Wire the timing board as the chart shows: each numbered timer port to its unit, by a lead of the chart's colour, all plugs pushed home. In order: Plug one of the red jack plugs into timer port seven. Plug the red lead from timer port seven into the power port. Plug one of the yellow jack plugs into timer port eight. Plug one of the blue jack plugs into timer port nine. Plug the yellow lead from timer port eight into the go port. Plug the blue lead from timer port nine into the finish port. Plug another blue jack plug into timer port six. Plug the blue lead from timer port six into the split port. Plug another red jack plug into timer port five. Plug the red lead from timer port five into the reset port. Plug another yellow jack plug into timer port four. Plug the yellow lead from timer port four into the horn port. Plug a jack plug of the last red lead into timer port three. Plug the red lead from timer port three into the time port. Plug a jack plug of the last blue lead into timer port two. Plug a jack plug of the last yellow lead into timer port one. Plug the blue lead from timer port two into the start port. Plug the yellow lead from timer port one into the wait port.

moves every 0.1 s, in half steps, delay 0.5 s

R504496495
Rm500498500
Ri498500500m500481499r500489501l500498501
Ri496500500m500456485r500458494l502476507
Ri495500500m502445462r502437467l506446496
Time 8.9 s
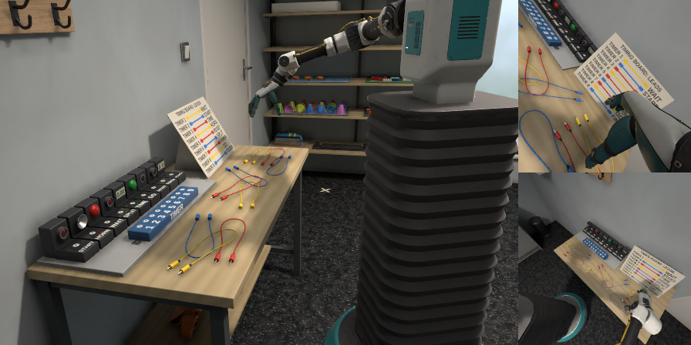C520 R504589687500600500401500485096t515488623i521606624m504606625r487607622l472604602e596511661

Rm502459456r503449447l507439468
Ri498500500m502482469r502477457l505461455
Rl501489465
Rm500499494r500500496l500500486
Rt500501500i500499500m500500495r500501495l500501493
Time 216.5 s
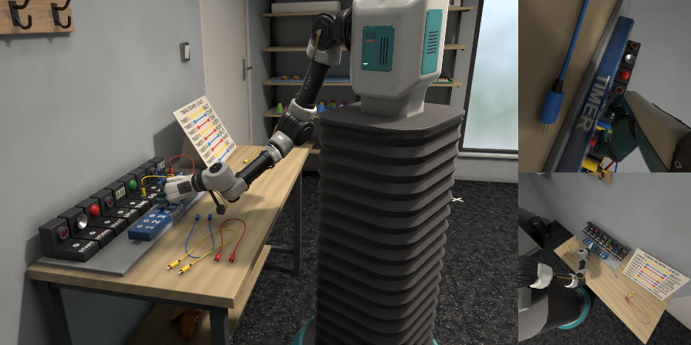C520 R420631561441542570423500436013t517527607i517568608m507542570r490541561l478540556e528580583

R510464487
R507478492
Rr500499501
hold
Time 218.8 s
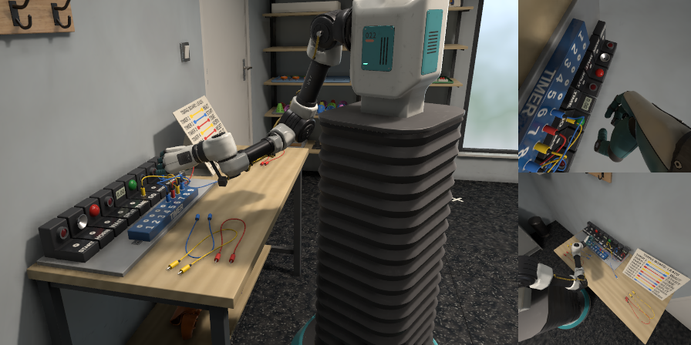C520 R423605555441541569424499435011t517528606i517566608m506543574r490540566l479539559e530578588

Re485526514
Re484526515
Re484524515
R502498499e487520513
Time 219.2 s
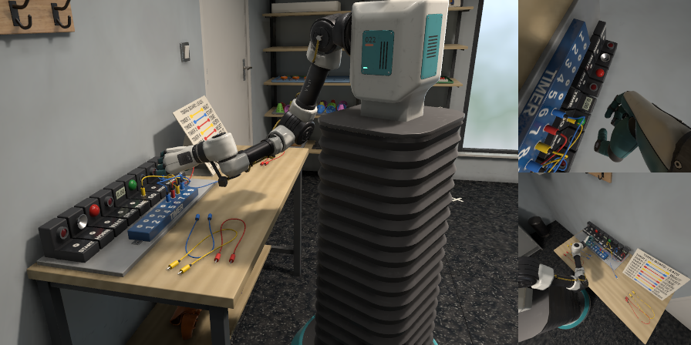C520 R423605555441541569424499435011t517528606i517566608m506543574r490540566l479539559e530581589

Re489512509
hold
hold
hold
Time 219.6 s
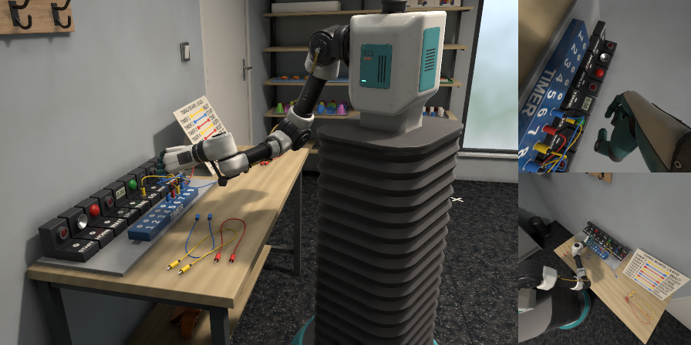C520 R423605555441541569424499435011t517528606i517566608m506543574r490540566l479539559e526588592

hold
hold
hold
B498499502
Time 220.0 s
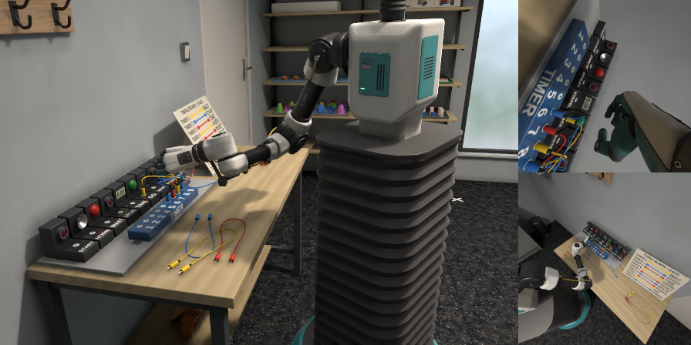C520 R423605555441541569424499435011t517528606i517566608m506543574r490540566l479539559e525590593

B492497506
B484494512
B475491518
B468487523
B462484528
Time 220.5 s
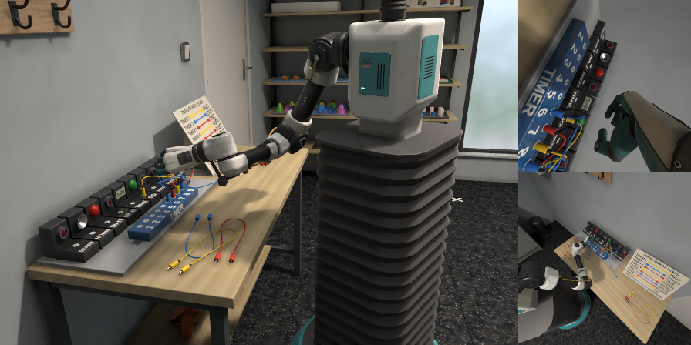C520 R423605555441541569424499435011t517528606i517566608m506543574r490540566l479539559e525590593

B457482532
B453481535
B450480536
B449479537
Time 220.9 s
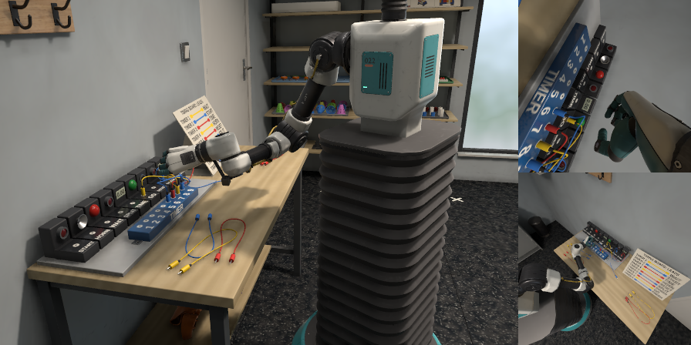C520 R426605556438541567426499432011t517528606i517566608m506543574r490540566l479539559e526590597

B448479538
B450479538
B453480535
B456482533
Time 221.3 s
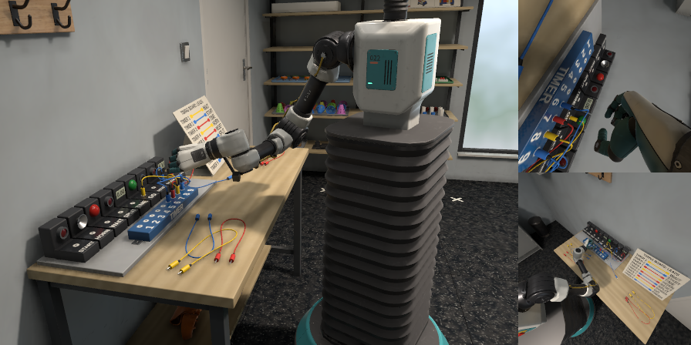C520 R432605560431541560434499425011t517528606i517566608m506543574r490540566l479539559e527590613

B462485528
B467487524
B474490519
B482493513
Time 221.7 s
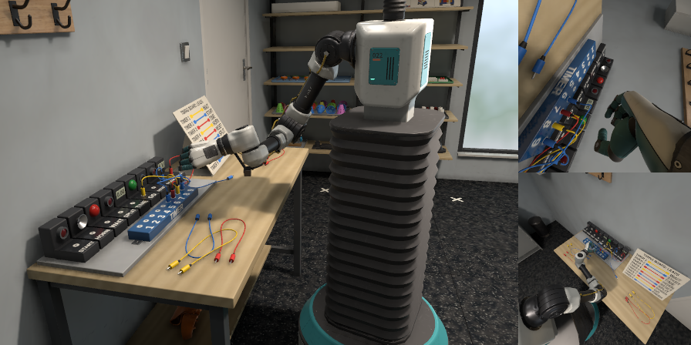C520 R438605565425541551443499418011t517528606i517566608m506543574r490540566l479539559e527590628

B491496507
hold
hold
hold
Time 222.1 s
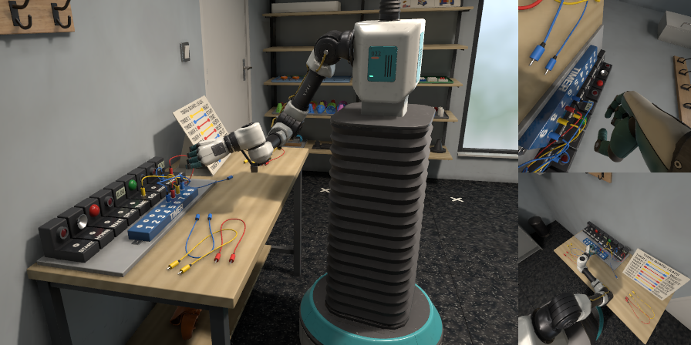C520 R442605568421541546449499414011t517528606i517566608m506543574r490540566l479539559e526590636

hold
hold
hold
hold
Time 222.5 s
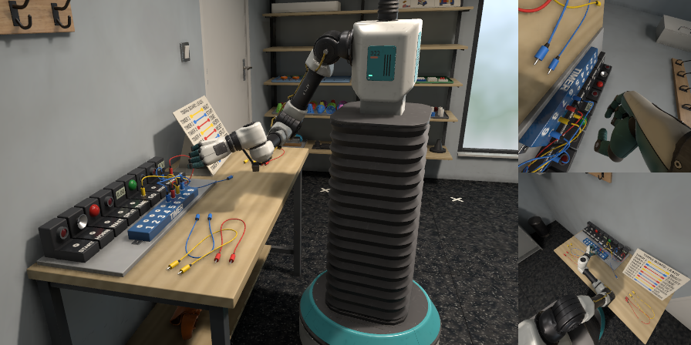C520 R443605568421541545451499413011t517528606i517566608m506543574r490540566l479539559e526590639

hold
R504498502503500498500
R505500506508500494500
R504502512514500489500
